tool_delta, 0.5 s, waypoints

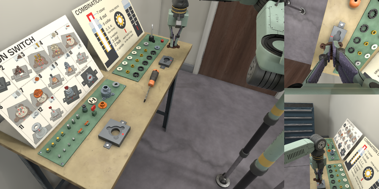R 170 523 885, 0 100 1, -100 0 10, 5. Base. Camera 1457, 2 71 71, 100 -4 0

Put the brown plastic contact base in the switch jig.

R582531500500500594495
